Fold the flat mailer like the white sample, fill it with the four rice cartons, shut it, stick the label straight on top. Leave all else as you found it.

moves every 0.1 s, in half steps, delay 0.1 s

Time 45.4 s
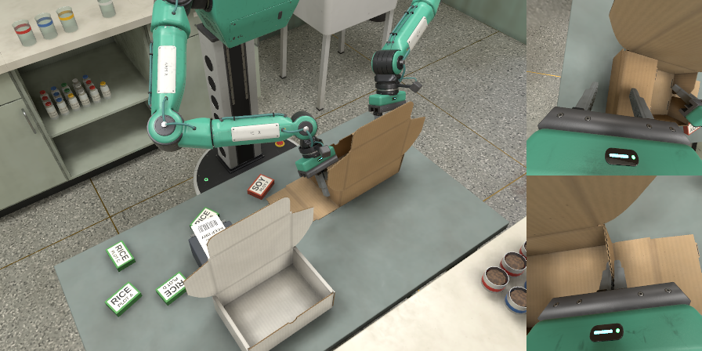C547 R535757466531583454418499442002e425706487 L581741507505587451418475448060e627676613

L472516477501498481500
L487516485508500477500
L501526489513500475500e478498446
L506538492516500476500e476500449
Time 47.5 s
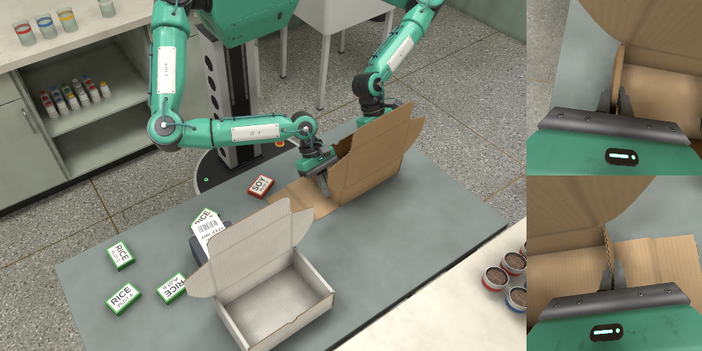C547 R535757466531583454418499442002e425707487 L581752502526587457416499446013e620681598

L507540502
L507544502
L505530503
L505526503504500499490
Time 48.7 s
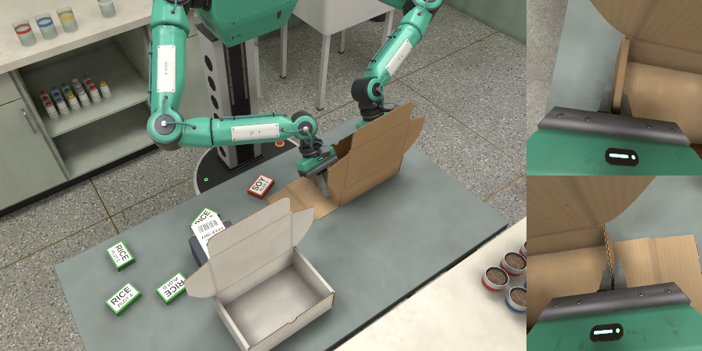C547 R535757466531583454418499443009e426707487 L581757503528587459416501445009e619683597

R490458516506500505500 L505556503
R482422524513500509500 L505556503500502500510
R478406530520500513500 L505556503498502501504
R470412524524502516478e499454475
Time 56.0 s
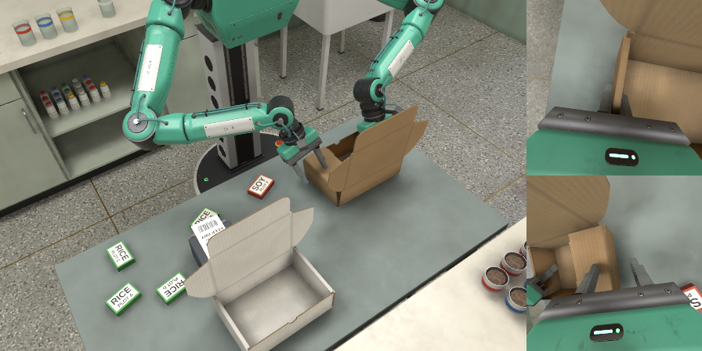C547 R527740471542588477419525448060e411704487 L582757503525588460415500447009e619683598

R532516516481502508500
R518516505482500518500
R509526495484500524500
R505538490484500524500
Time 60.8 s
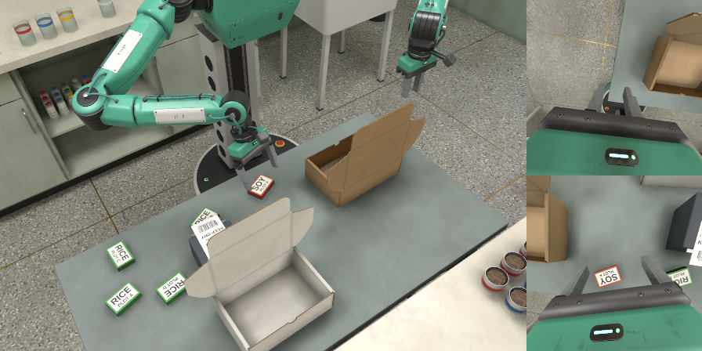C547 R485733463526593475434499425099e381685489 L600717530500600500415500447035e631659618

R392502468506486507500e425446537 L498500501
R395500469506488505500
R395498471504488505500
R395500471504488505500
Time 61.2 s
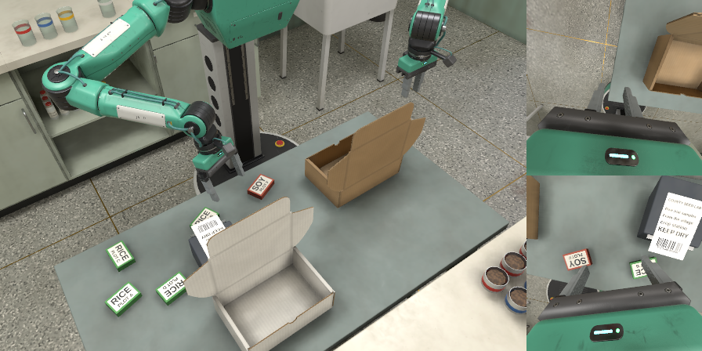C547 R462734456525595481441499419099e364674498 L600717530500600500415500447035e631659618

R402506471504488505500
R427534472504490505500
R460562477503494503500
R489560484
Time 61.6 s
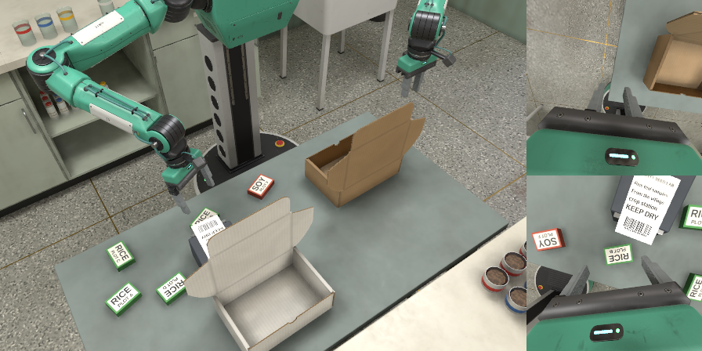C547 R444739449523596486448500414099e354666506 L600717530500600500415500447035e631659618

R502538493
R504516501
R501502504
hold
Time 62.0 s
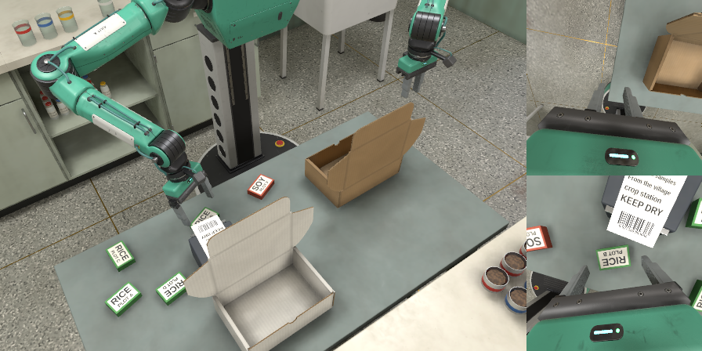C547 R444746447522597487449500414099e356669505 L600717530500600500415500447035e631659618

hold
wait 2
L501500504
L502500506
hold
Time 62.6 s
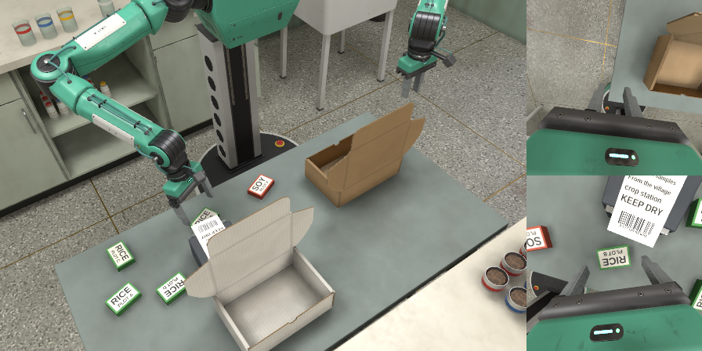C547 R444746447522597487449500414099e356669505 L600717530500600500415500447035e631659618

hold
hold
R506532500 L501498502
R512564498500502500500
R514564498
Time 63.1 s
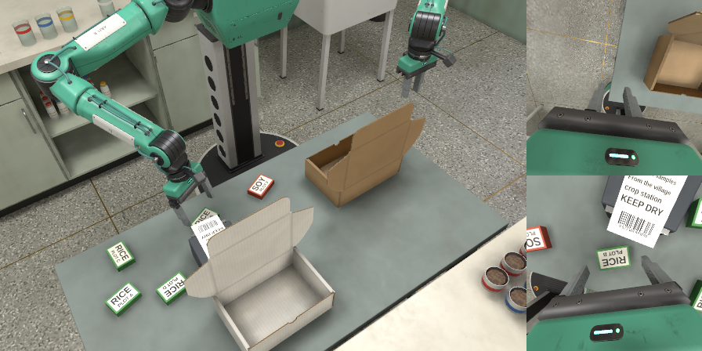C547 R444748447522597487449500414099e357670504 L600717530500600500415500447035e631659618

R510540497
R504516499
hold
hold
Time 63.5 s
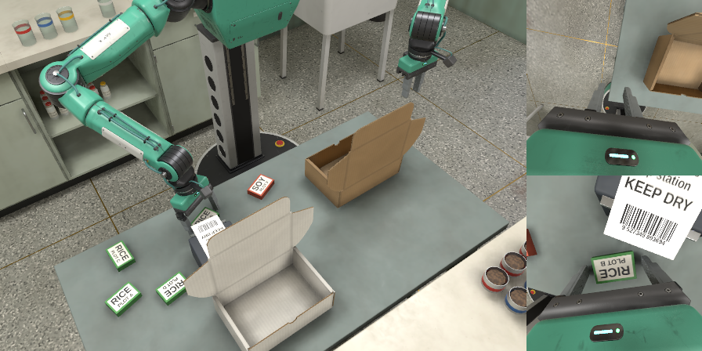C547 R446759446522597487448500415099e360676502 L600717530500600500415500447035e631659618

R501498502500500500473
hold
hold
hold
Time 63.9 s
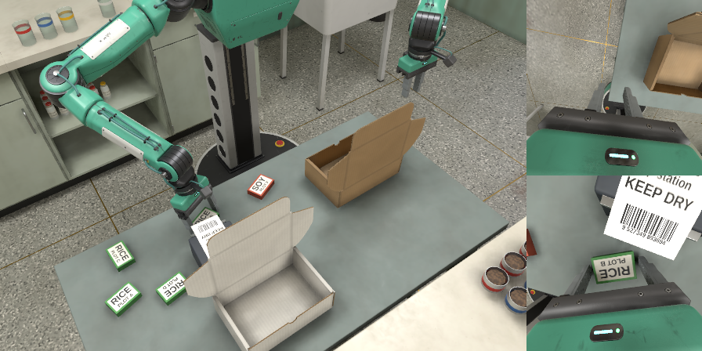C547 R446759446522597487448500415078e360676502 L601717530500600500415500447035e631659618

R497492503
R492464507
R485434513
R483420513
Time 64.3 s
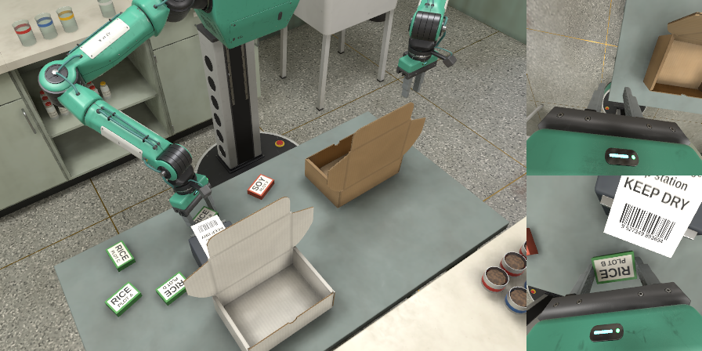C547 R446756447522597487448500415074e359674503 L601717530500600500415500447035e631659618

R481418514
R483420513
R485426513
R490454509
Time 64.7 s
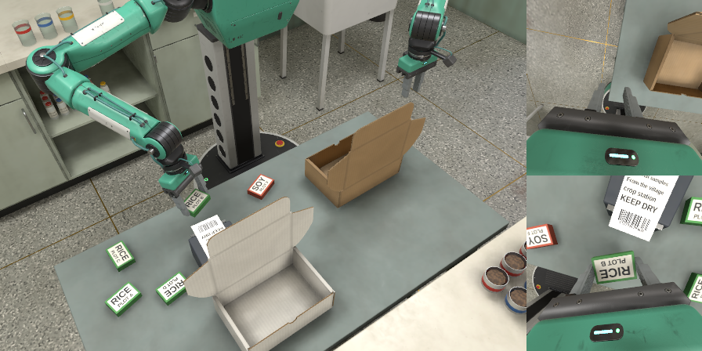C547 R442739449522597486448500415074e353666507 L600717530500600500415500447035e631659618

R495482506
hold
hold
R543490516500504500500
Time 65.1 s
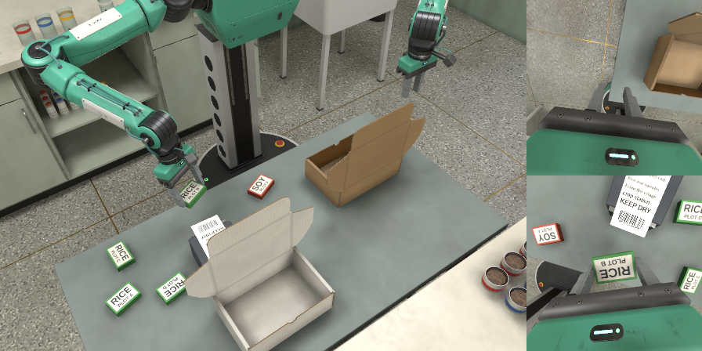C547 R440733450522597487448500415074e352663508 L601717530500600500415500447035e631659618

R583480534500508500500e544532458
R604474542501510502500
R604474540501510502500
R602476542500510500500
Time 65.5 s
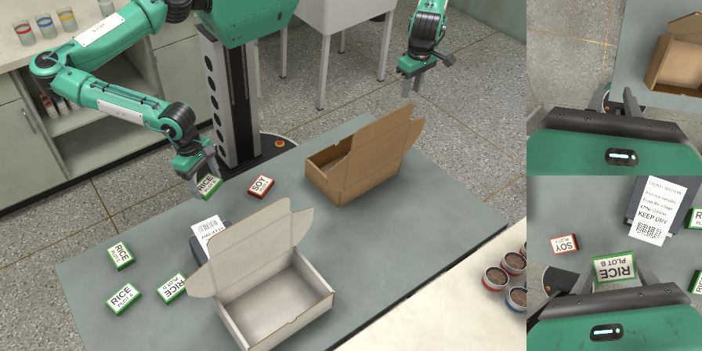C547 R454730455521597486444500417074e358668502 L600717530500600500415500447035e631659618

R600476541500510500500
R600480541500510500500
R601484538500510500500
R603490538499510498500
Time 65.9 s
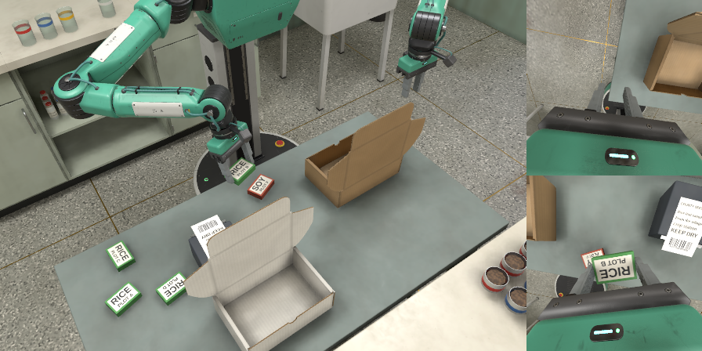C547 R476726463519597484437500422074e375678491 L600717530500600500415500447035e631659618

R603494536499510498500
R602500534500510500500
R604504534500510500500
R604508534500510500500e615524478
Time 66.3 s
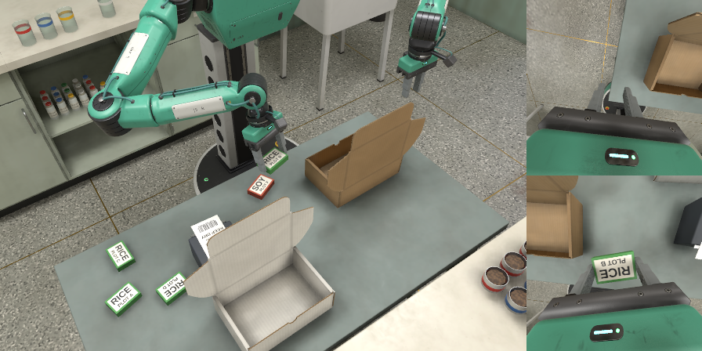C547 R499725471519597482431500427074e397686483 L601717530500600500415500447035e631659618

R603510532500510500500e612518485
R603512532499510498500
R603512532499510498500
R602512532500510500500
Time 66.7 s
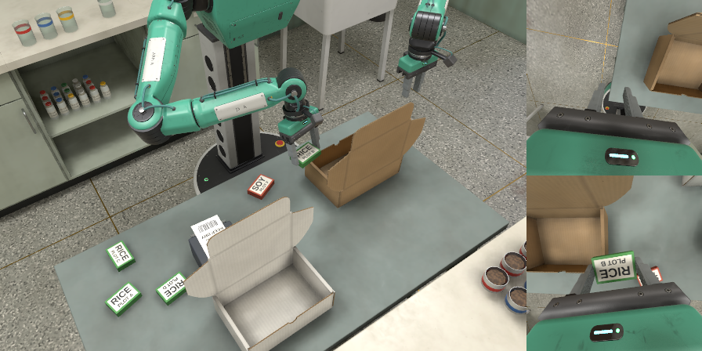C547 R522727477517597481426500433074e421690479 L601717530500600500415500447035e631659618

R601510530500510500500
R601512530499510498500
R603512530499510498500e607502522
R603512530500510500500e611496527
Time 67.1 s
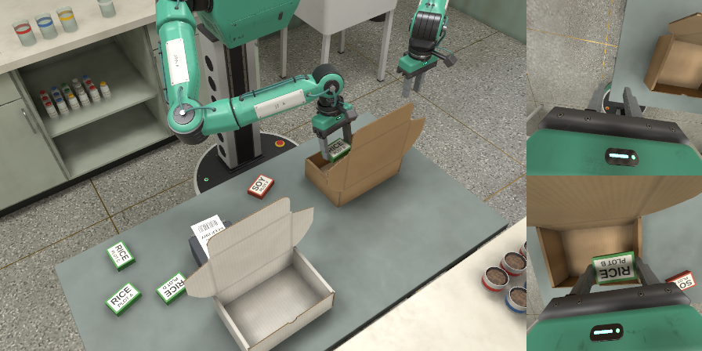C547 R544730484515597480421500439074e445694482 L601717530500600500415500447035e631659618

R598518529500510500500e602500534
R575544519499506498500e573514534
R547570505499504498500e543526531
R523590493e518534526
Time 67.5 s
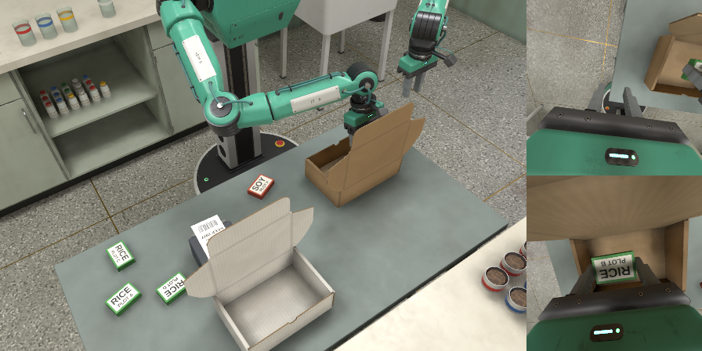C547 R565736490513597479417499444074e466694489 L601717530500600500415500447035e631659618

R509592489e507536523
R500574492e501530516
R497550497e499520511
R496522499
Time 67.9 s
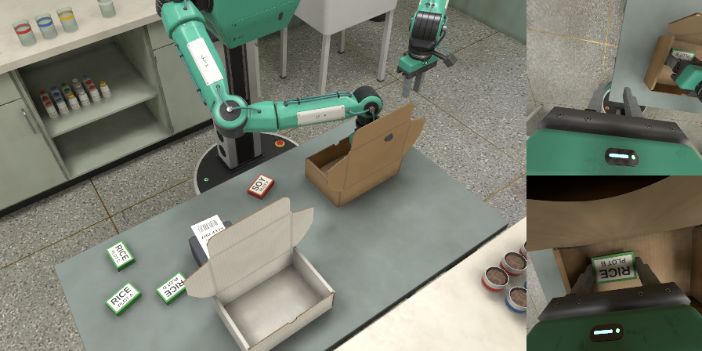C547 R569754488513597478417499445074e468701494 L601717530500600500415500447035e631659618

R496506501499500498511
hold
R496498499500500500500
hold
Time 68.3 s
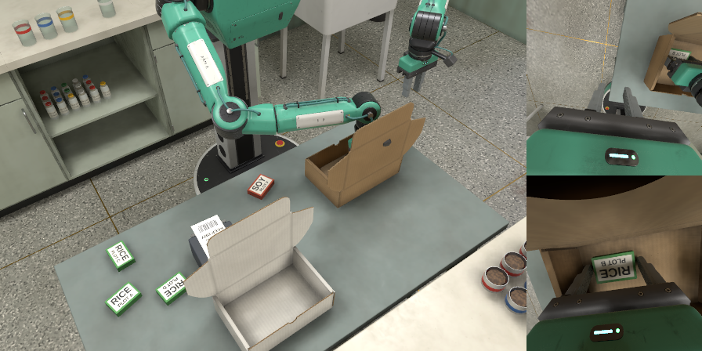C547 R569758488514597478417500445085e468703494 L601717530500600500415500447035e631659618

hold
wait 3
R496496499
R494496500
hold
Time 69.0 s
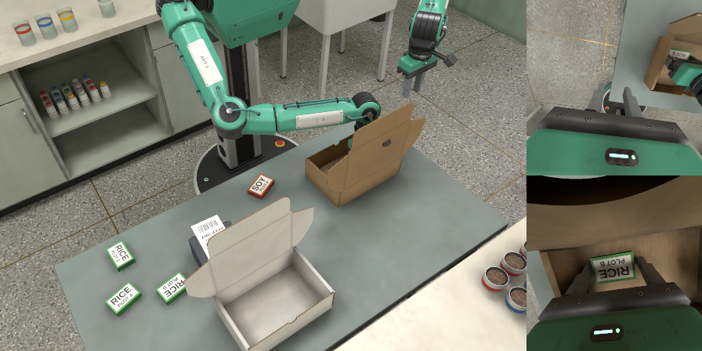C547 R568757488514597478417500445085e467702494 L601717530500600500415500447035e631659618

hold
R493452506500510500500
R490408509500520500514
R484388509500524500500
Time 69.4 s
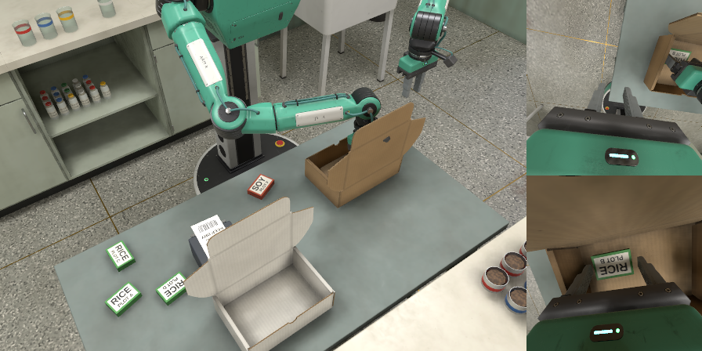C547 R568751488513597477414500449085e467702493 L601717530500600500415500447035e631659618

R472400504500524500500e499464482
R442432488500524500500
R414468471502526499500
R397492462502526501500
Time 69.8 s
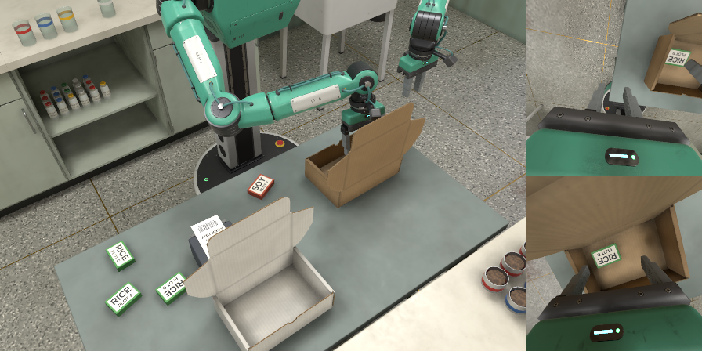C547 R559733487509596475406500466099e465695489 L601717531500600500415500447035e631659618

R394498459501524502500
R394500461500522500500e413506480
R397500462500522500500e409502483
R396498460500524500500e411500487
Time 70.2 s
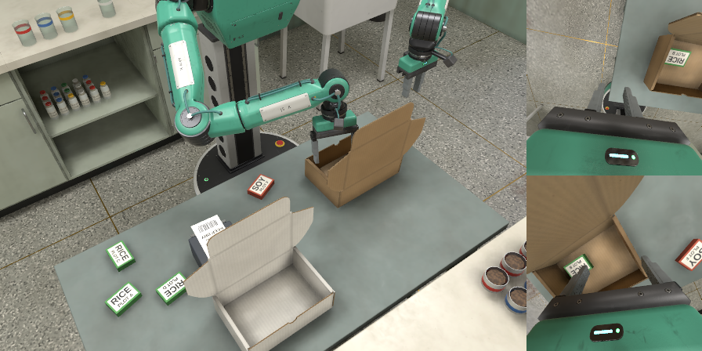C547 R537733479505597475401500483099e446698484 L601717530500600500415500447035e631659618

R394500461501524502500
R394500461501522502500
R397500462500522500500
R398498460500524500500
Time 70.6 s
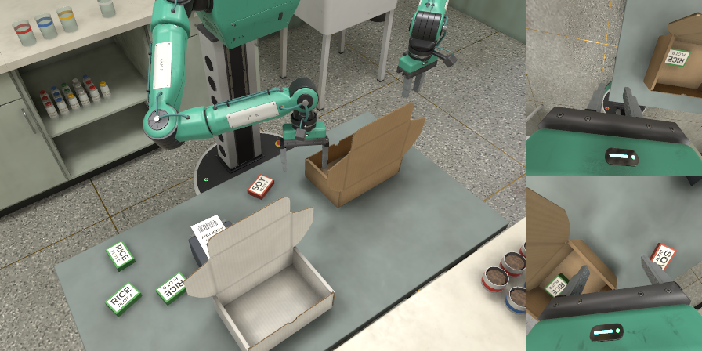C547 R515733470500597474400500500099e426698482 L601717530500600500415500447035e631659618

R396498460500524500500e414486507
R397498462501522502500e415480509
R397500462501524502500e416480513
R399500462500524500500
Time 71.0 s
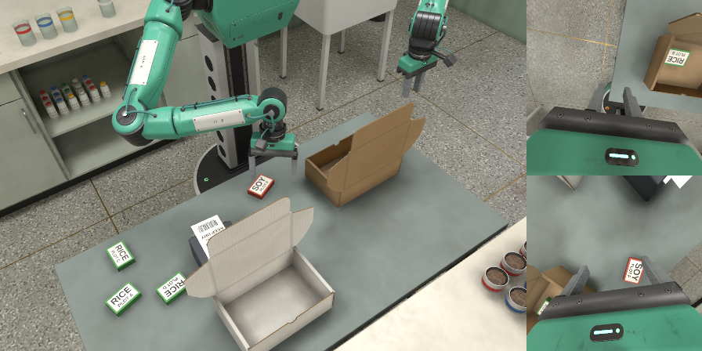C547 R493733461496597475401500517099e406695484 L601717530500600500415500447035e631659618

R396498460500524500500
R397498462500522500500
R399498462500522500500
R399498462500522500500
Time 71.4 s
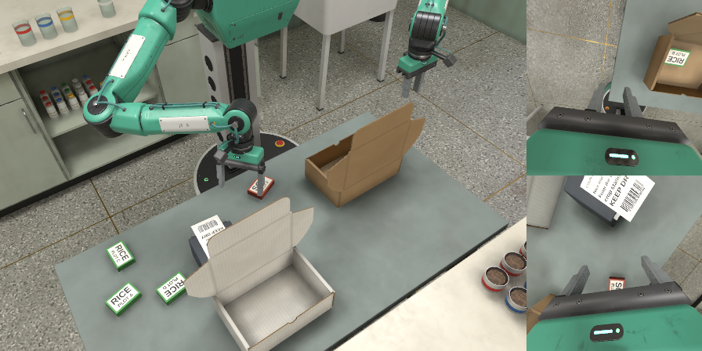C547 R470733452492597476406500534099e388691488 L601717530500600500415500447035e631659618

R399500462499524502500e436466523
R399498462499524502500
R399498462500524500500
R397498462500522500500
